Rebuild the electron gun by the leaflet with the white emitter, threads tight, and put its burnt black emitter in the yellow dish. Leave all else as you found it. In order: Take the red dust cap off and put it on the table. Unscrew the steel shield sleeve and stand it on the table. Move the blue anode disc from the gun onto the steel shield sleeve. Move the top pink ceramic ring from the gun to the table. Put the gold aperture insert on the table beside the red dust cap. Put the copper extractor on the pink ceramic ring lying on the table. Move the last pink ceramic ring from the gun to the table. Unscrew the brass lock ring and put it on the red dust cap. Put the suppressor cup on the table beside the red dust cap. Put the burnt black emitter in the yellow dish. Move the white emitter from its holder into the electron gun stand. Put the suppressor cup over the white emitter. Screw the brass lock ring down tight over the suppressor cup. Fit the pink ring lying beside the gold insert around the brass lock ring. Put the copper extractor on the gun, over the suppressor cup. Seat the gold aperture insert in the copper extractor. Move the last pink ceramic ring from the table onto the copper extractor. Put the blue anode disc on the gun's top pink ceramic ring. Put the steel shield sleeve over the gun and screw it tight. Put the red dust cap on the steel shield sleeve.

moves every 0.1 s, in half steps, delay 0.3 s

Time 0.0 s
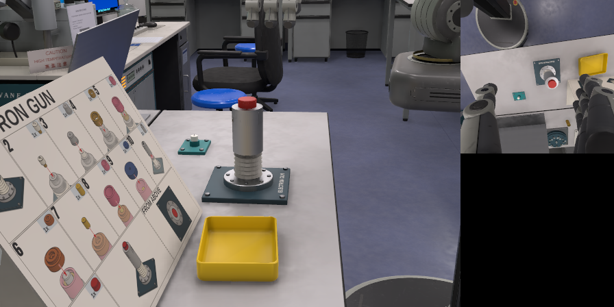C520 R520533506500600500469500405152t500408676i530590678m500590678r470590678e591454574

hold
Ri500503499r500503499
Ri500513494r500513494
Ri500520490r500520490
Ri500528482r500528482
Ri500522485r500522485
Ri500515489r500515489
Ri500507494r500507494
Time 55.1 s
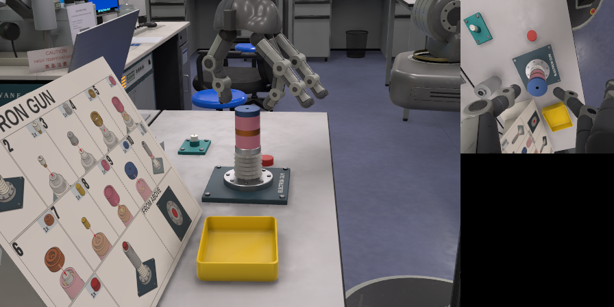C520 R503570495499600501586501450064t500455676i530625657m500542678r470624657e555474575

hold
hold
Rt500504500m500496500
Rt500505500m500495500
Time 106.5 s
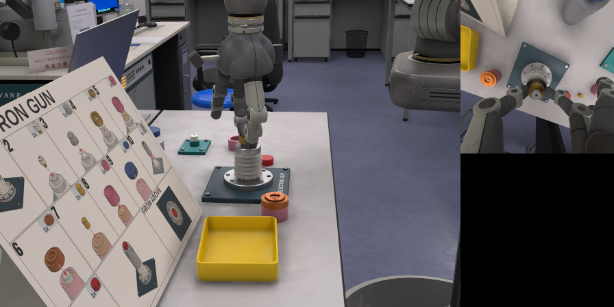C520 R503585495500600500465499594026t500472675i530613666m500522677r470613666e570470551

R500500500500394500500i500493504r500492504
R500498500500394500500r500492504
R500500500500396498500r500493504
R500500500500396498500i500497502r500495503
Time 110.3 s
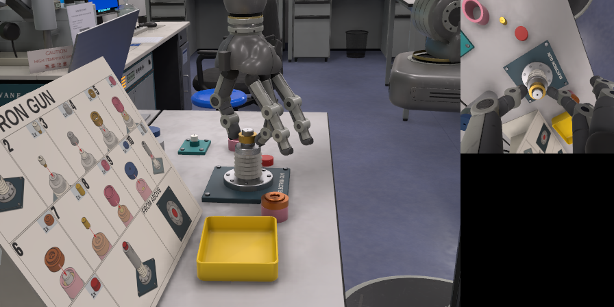C520 R503585494500600500569500428038t500468676i530609668m500529678r470609669e552477571

R500500502500598500500i500504497r500503497
R500500502500600500500i500502498
R500500500500602500500r500501499
R500500500500604500500i500501499
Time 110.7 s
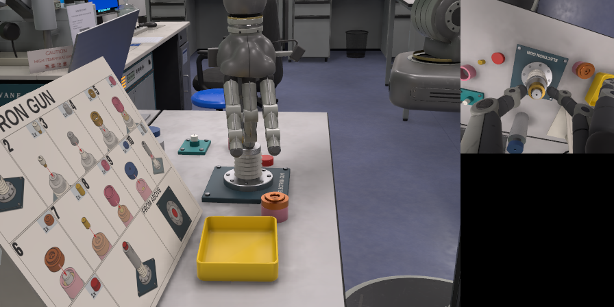C520 R503585494500600500498500400039t500468676i530623659m500530678r470623658e556475566

R500498502500604500500i500503498
R500500502500604500500
R500500502500604500500i500502498
R500500500500604500500i500501499
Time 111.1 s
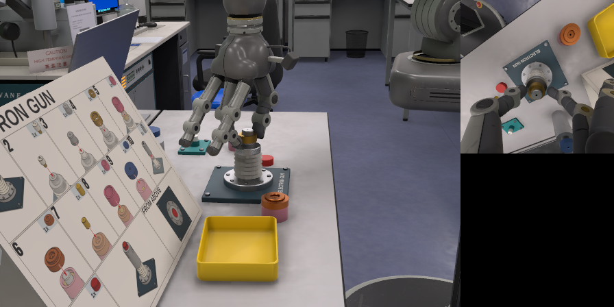C520 R503585494500600500427500431039t500468676i530622659m500530678r470624657e560473562

R502500500500604502500
R502500500500604502500e515496486
R502500500500604500500
R500500502500604500500
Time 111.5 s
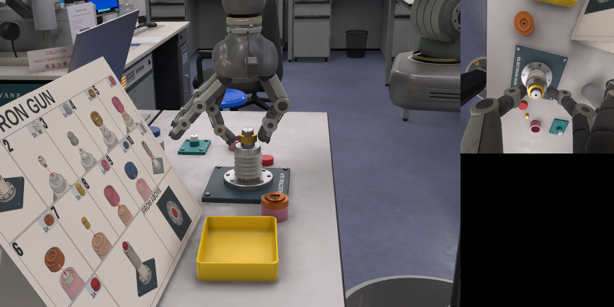C520 R502585495501600500400501506039t500468676i530625656m500530678r470624657e564472558

R500500500500604500500
R502500500500604500500
R502500500500604500500
R502500500500596500500
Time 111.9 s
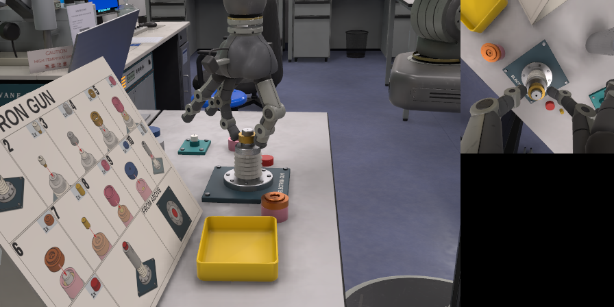C520 R503586495500600500435500576039t500468676i530625657m500530678r470624657e567471554

R500500500500558500500
R500500502502518500500
R500500502
hold
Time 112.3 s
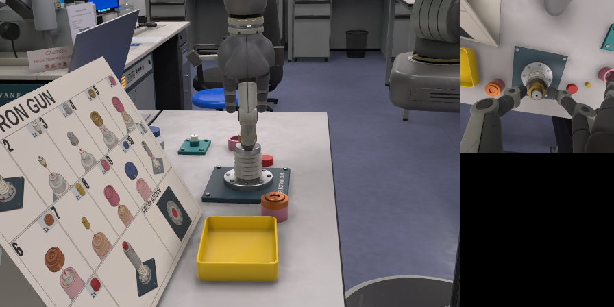C520 R503586495500600500509500600039t500468676i530625657m500530678r470624657e571470549

Rt500504500m500496500
Rm500495500
Rt500504500m500495500
Rt500504500m500495500
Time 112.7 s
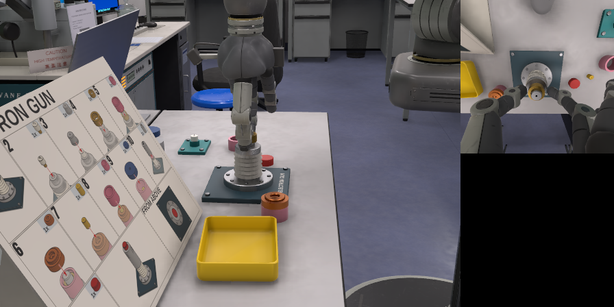C520 R503586495500600500517500599039t500468676i530625657m500530678r470624657e571470549

Rt500499500m500495500
Rt500499500m500499500
Rt500503499i500498502m500496498r500499501
Rt500506498i500493506m500493497r500494505
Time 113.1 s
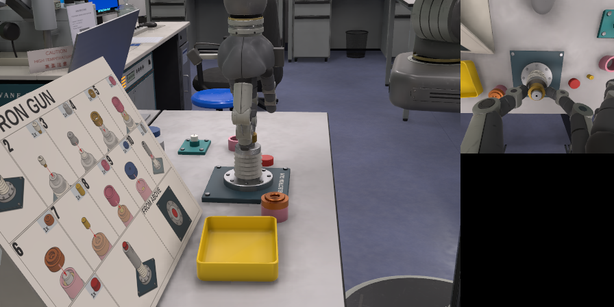C520 R503586495500600500517500599030t500471676i530625657m500525678r470624657e571470549

R500500500498494500500i500493506r500493506
R500500500498456500500t500505499i500492506r500492506
R500498500500416500500i500492506r500492506
R498498500500400500500i500492506r500492506
R500498500500398500500i500492505r500492505
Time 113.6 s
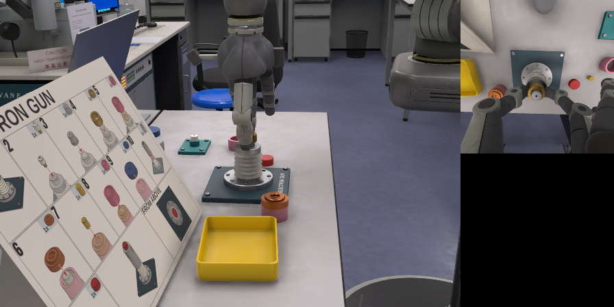C520 R503586495500600500510500599028t500472675i530619662m500523678r470619661e571470549

R500498500500398500500i500492505r500492505
R500500500500396500500i500492505r500492505
R500500500500396500500i500492504r500494504
R500498500500398500500i500494503r500494504
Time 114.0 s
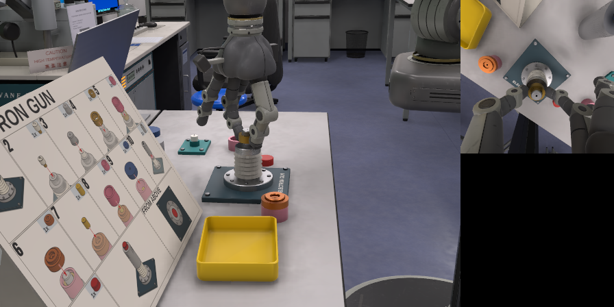C520 R503586495500600500438500579028t500472676i530609669m500523678r470609668e568471553

R500498500500398500500
R500500500500398500500
R500500502500398500500
R500498502500398498500e477508524
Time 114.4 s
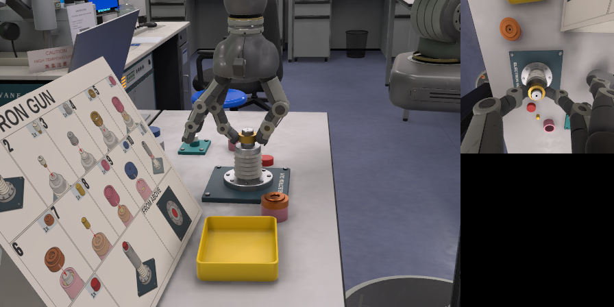C520 R503586494500600500401500511028t500472676i530601673m500523678r470602673e565471557

R500498500500398498500
R500500500500398500500
R500500500500396500500
R500500500500396500500
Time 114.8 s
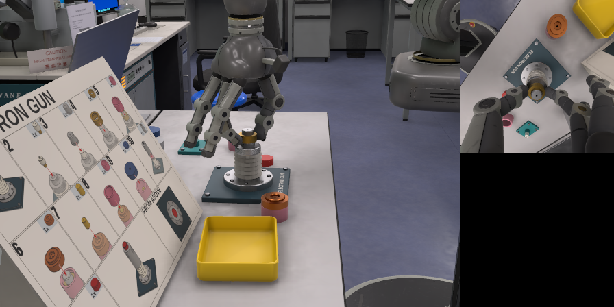C520 R503586494500600500423500436028t500472676i530600673m500524678r470600674e561473561

R500500502500398500500
R500498502500398500500
R500500500500398500500
R500500500500398500500
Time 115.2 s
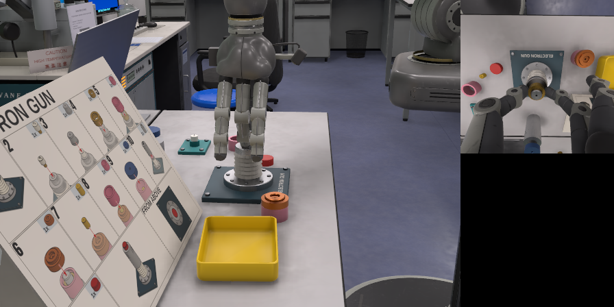C520 R503586494500600500492500400028t500472676i530600673m500524678r470600674e557475566

R502498502500398500500
R502500502500400500500
R500500500500414500500
R500500500500430500500e483514513
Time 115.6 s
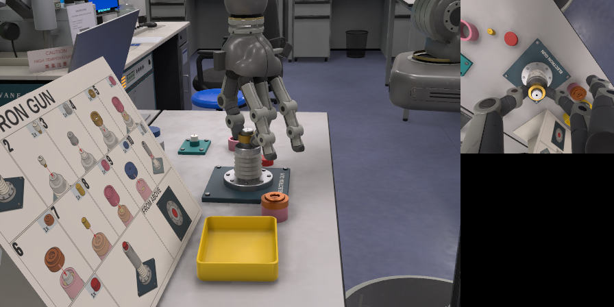C520 R503586494500600500566500425028t500472676i530600673m500524678r470600674e553477570

R500500500500438500500
R500500502500438500500
R500500500500438500500
R500498502500442500500
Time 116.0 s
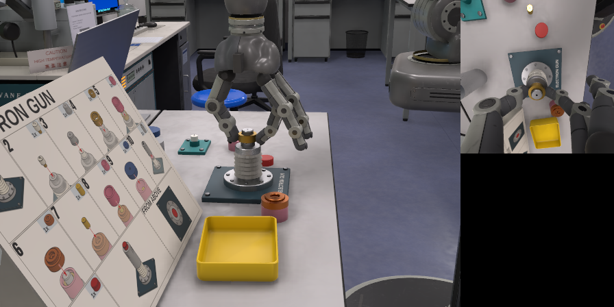C520 R503585494500600500598500478028t500472676i530600673m500524678r470600674e550479573

R500496502500464500500
R500494500
R500492500
R500492500
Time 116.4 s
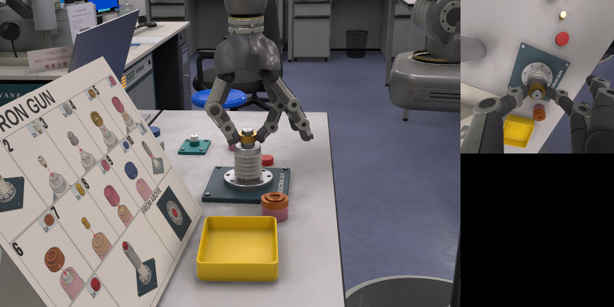C520 R503585495500600500597500523028t500472676i530600673m500524678r470600674e548481575

R502494500
hold
hold
hold
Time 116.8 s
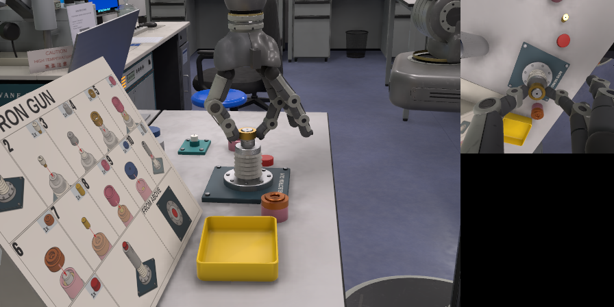C520 R503584495500600500597500524028t500472676i530600673m500524678r470600674e548481576

R500488500
R500476500
R501460504500502500500
R505456515500508500500
R514478545500522500500
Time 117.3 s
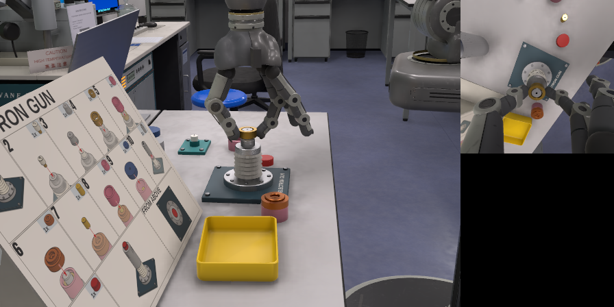C520 R503583495500600500597500524028t500472676i530600673m500524678r470600674e549480576

R524506573500534500500
R526530582500540500500
R525548578500540500500
R522560571500534498500
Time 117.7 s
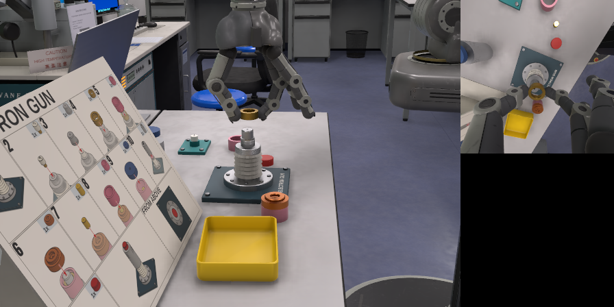C520 R505576499500600500599500516028t500472676i530600673m500524678r470600674e554475579

R519566562500530498500
R514568545500522498500e489510516
R511566528502514500500e478516508
R505554515502508500500e480516500
